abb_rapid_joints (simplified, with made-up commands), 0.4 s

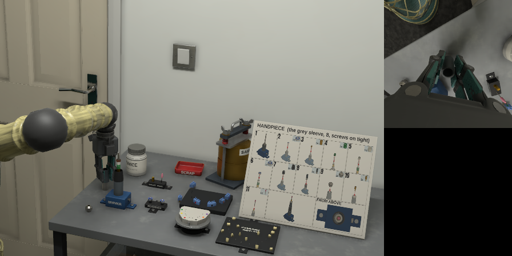R joints 124 41 65 123 -69 -76 -38, 583 -96 60, 0 0 -100, 93 38 0, 24. Torso joints 511. Base. Camera 562 -1902 896, 17 93 -34, 99 -16 5
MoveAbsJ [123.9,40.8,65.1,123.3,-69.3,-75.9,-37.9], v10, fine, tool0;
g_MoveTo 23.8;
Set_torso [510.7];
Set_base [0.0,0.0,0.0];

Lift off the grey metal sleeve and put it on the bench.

MoveAbsJ [124.0,40.8,65.1,123.3,-69.1,-75.9,-38.0], v10, fine, tool0;
g_MoveTo 38.9;
Set_base [-0.1,0.0,0.0];
